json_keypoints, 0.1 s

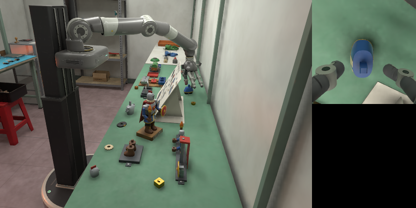R 675 455 881, 8 -3 -100, 51 -86 7, 62, tips 0 -44 176, 30 125 157, 0 41 178, -30 124 157. Camera 639 -1185 1425, -12 91 -41, 99 14 3
{"arm": {"points": [665.6, 458.9, 1000.4, 654.0, 489.9, 878.0, 695.3, 419.8, 883.5], "thumb": [0.0, -43.6, 175.7], "index": [30.3, 124.6, 157.2], "middle": [0.0, 41.3, 178.1], "ring": [-30.3, 124.5, 156.8]}}

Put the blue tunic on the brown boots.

{"arm": {"points": [665.5, 458.7, 981.1, 654.3, 490.8, 859.0, 695.8, 420.3, 864.1], "thumb": [0.0, -44.0, 175.8], "index": [30.3, 124.2, 157.7], "middle": [0.0, 41.4, 178.0]}}
